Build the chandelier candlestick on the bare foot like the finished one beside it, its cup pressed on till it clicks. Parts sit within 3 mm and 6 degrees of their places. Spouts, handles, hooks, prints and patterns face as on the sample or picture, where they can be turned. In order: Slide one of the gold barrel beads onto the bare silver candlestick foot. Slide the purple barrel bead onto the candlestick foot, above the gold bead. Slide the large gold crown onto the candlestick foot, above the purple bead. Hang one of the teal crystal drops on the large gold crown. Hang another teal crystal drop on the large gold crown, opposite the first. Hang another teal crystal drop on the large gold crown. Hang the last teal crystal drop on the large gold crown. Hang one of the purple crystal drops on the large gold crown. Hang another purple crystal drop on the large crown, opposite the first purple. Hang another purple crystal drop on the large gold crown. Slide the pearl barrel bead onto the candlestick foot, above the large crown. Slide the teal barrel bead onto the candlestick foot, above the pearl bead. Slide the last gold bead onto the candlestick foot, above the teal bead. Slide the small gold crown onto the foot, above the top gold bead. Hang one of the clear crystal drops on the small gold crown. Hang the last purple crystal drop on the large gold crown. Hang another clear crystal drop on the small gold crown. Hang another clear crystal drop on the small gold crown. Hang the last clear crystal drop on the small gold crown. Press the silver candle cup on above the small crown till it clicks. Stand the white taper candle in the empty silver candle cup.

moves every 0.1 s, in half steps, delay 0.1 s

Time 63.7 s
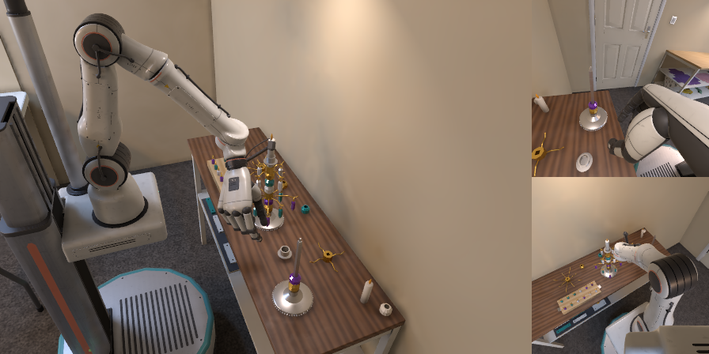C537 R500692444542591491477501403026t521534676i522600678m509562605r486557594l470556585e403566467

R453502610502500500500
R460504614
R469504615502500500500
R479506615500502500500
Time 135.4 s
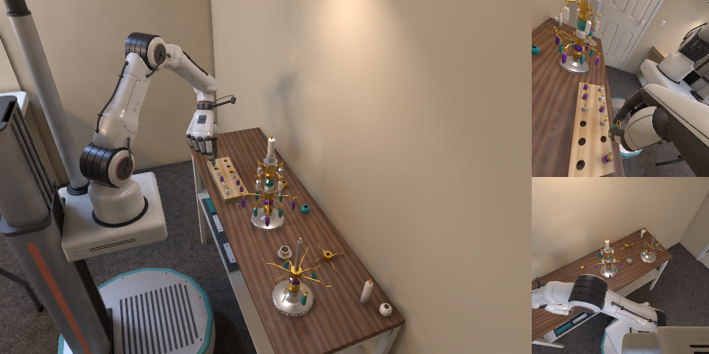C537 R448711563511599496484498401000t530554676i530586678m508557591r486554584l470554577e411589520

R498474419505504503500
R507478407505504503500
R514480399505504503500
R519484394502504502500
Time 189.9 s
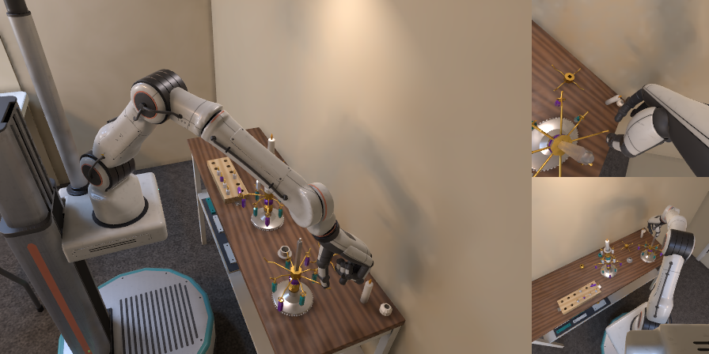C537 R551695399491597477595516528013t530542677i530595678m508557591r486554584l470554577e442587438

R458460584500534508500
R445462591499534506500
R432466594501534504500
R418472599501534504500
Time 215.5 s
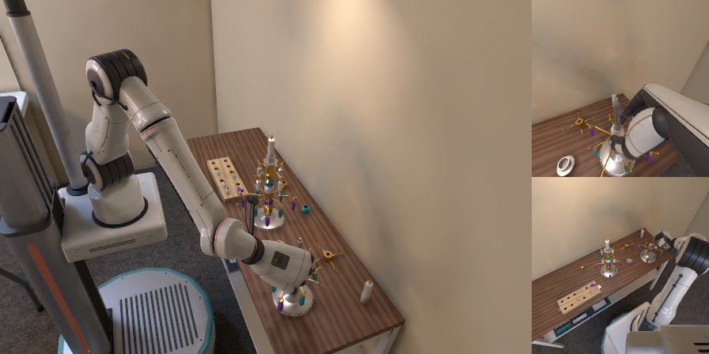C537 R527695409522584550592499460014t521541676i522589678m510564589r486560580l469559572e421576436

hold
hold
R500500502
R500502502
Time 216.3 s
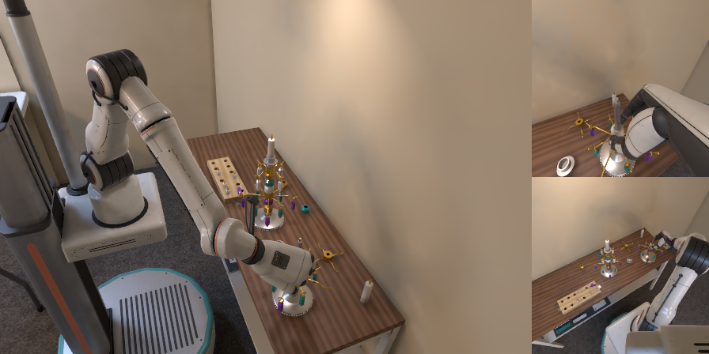C537 R527696409522584550592499460014t522541676i522589678m510564589r486560580l469559572e421576436

Rt500499500i500501500r500499500
Rr500499500
Rt499498500i499502500
Rt500498500i500502500
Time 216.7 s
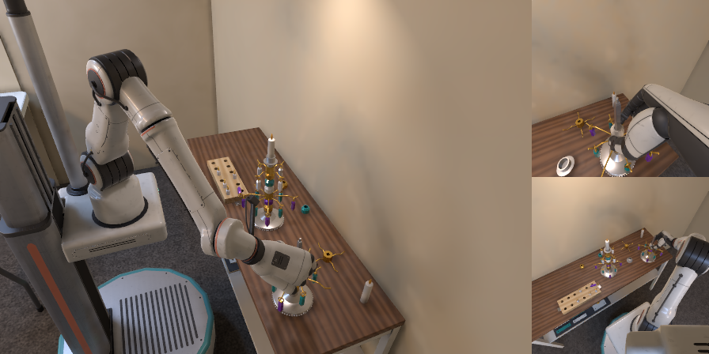C537 R527696409522584550592499460017t522539677i522591678m510564589r486560580l469559572e422576436

Rt500495500i500506500m500500502r500500502l500499501
Rt500491500i500510500m500499507r500497504l501498505
Rt500494500m500499508r500498508l502496506
Rm499500508r500499506l501498507
Rm499500509r500500504
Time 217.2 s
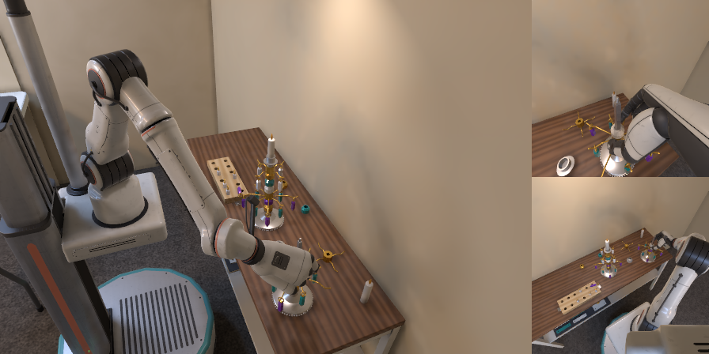C537 R527696409522584550592499460029t522531677i522601678m510562595r486557584l469557576e422576436

Rm499499508r500500503l500500503
R498498500m500499505r500500503l500500502
R498496500m500500503r500500503l501500502
R498494498r500500503l501500503
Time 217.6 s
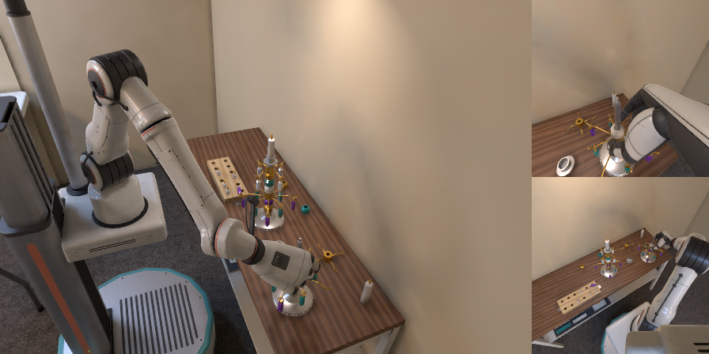C537 R527696409522584550592499460030t522531676i522603678m509561604r486557589l469556581e422576436

R495488495r500500503
R494480489l500500502
R491472486
R490466484r500500501
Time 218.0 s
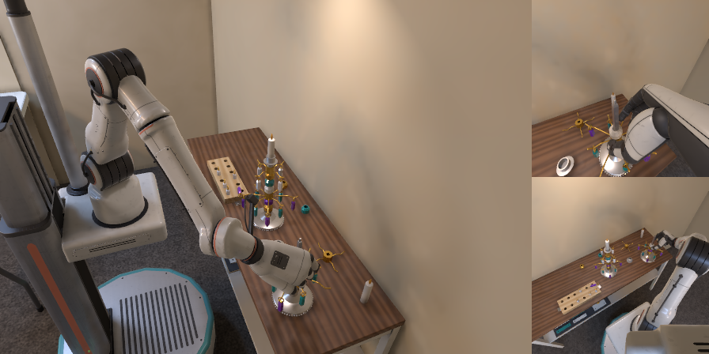C537 R526694408522584550592499460030t522531676i522603678m509562605r486557593l470556584e420575436

R493458485500496500500
R496452491500494500500
R501448504498490502500
R508442517498484502500
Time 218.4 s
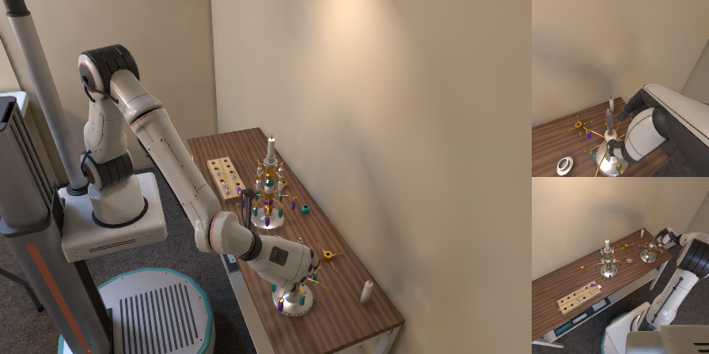C537 R525685405521584550592499462030t522531676i522603678m509562605r486557594l470556584e417574437

R513442534498480502500
R518446545498478502500
R522454559500474502500
R529466570502472502500
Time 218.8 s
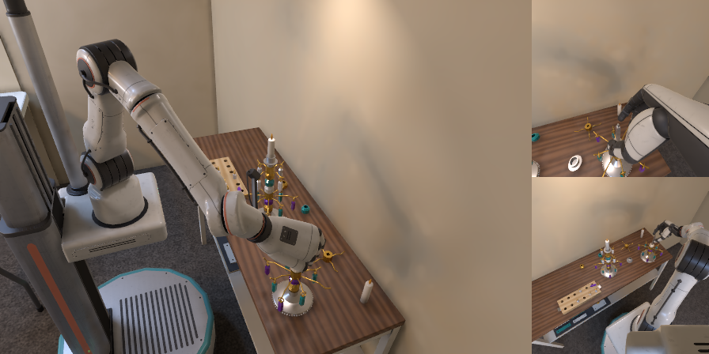C537 R527673411513585551597500475030t522531676i522603678m509562605r486557594l470556585e416572441

R534482577502472500500
R536496585504472499500
R535512591506472501500
R535526593506474501500
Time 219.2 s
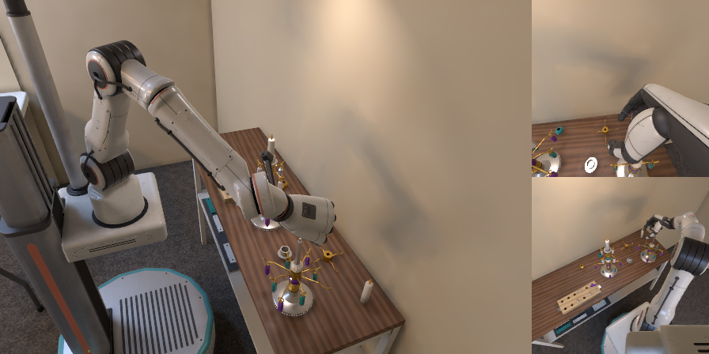C537 R533669428501585553600501496030t522531676i522603678m509562605r486557594l470556585e421574442

R534540595508474498500
R533552599510476500500
R531562602512478500500
R530566604512478500500
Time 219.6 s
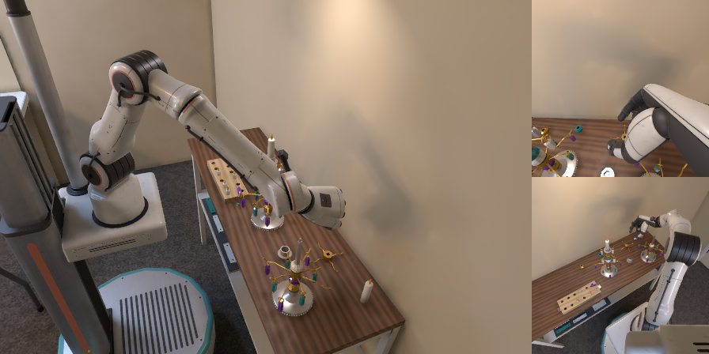C537 R540677448489582556599502516030t522531676i522603678m509562605r486557594l470556585e433580442

R525572603512480500500
R523574601512480500500
R518576598513482501500
R516576597511484502500
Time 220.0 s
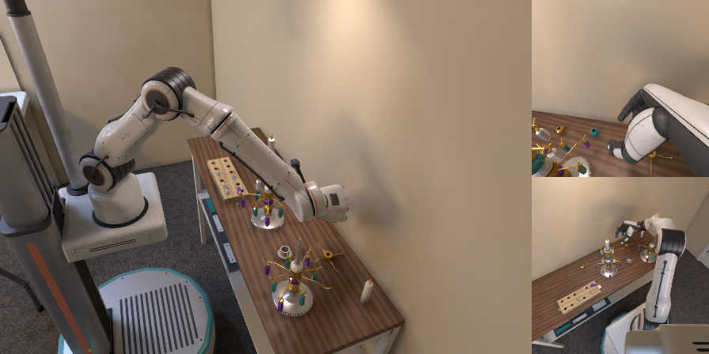C537 R546692471478577560594502533030t522531676i522603678m509562605r486557594l470556585e447590444

R511576592511486502500
R506572587510486500500
R499564576510488500500
R493556567508490500500
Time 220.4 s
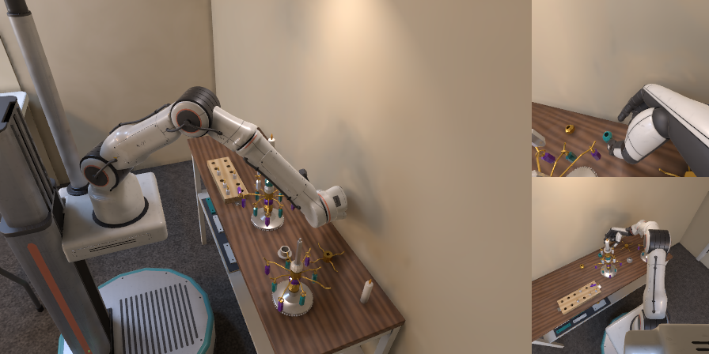C537 R548708491467572562589501546030t522531676i522603678m509562605r486557594l470556585e460603449

R489550555506494501500
R488540543506496501500
R491522526504498501500
R495510513
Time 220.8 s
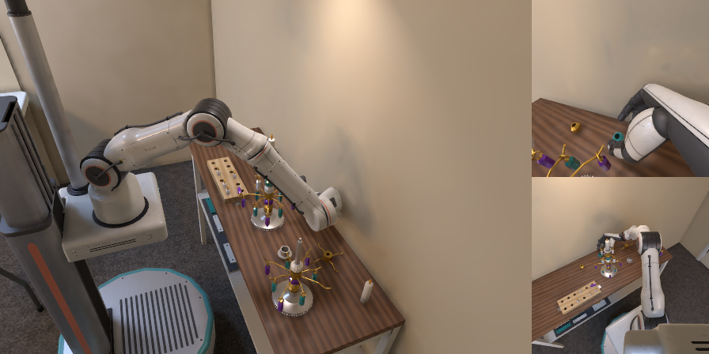C537 R547719504462568563585500552030t522531676i522603678m509562605r486557594l470556585e466612453

R497502505502500500500
hold
hold
hold
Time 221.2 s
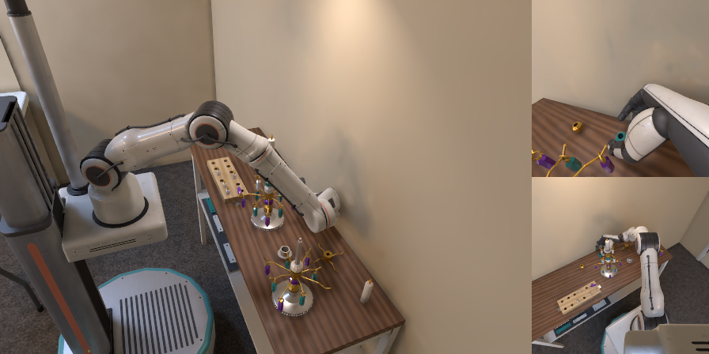C537 R546720506461567563585500553030t522531677i522603678m509562605r486557594l470556585e467614454

hold
hold
R500498498
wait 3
R498502498
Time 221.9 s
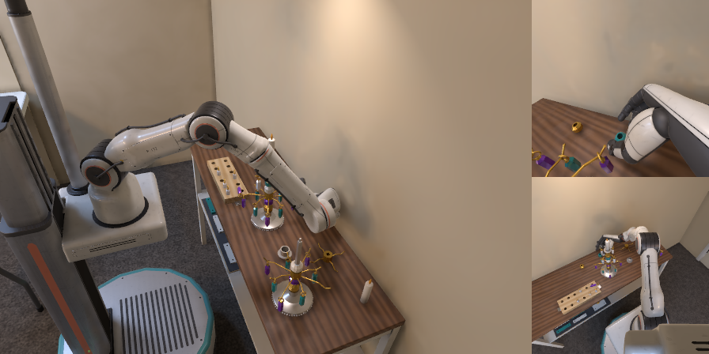C537 R546720505461567563585499553030t522531676i522603678m509562605r486557594l470556585e467614454

R498508498
R498520500
R498530500
R498536500
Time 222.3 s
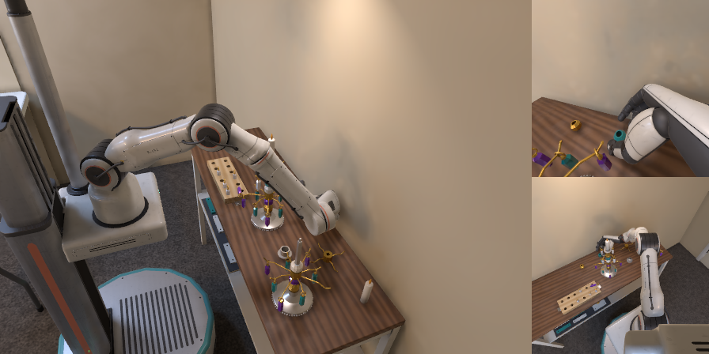C537 R546724505461567563585500553030t522531676i522603678m509562605r486557594l470556585e468615453

R498532500
R498520500
R498510500
hold
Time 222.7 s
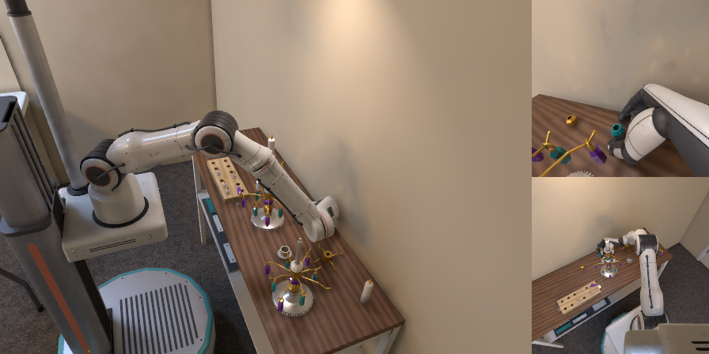C537 R546730505461567563585500553030t522531676i522603678m509562605r486557594l470556585e470620453

hold
hold
Rt500505500i500495500
hold
Ri499495500
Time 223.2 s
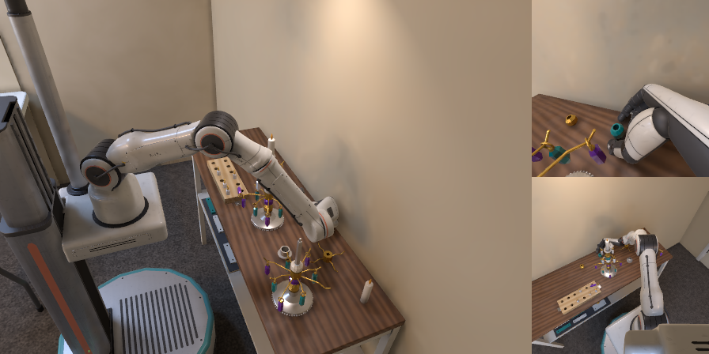C537 R546730505461567563585499553027t522533677i522601678m509562605r486557594l470556585e470620453

Rt499504500i499494500
Ri499494500
Rt500503500i500494500
Rt500504500i500493500
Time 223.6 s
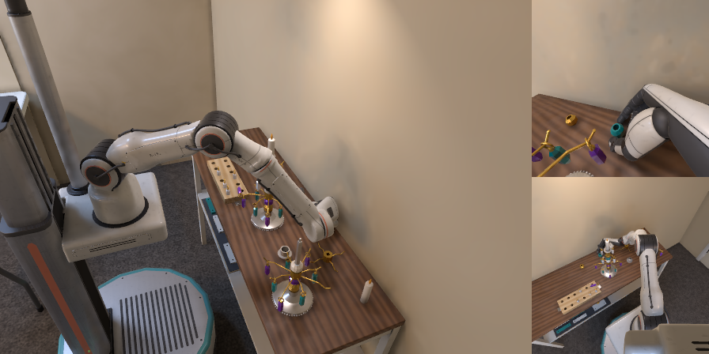C537 R546730505461567563585499553019t521538677i521594678m509562605r486557594l470556585e470620453

Rt500504500i500493500
Rt500500501i500496499
Rt500505499i501494498m500500499r500500499l501500499
Rt501512497i502489497m500500495r500500496l501500496
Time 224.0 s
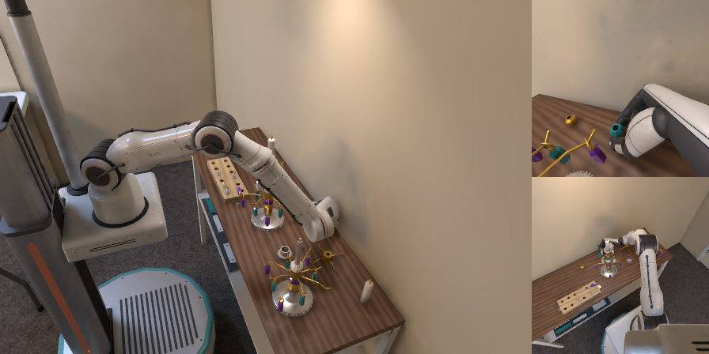C537 R546730505461567563585499552016t521538677i521590679m509562605r486557594l470556585e470620453

Rt501517495i502486496
Rm500500495r500500496l501501496
R498494498t501516496i502484496m500500496r500500496l501501496
R498488498i502484495m500500496r500500496
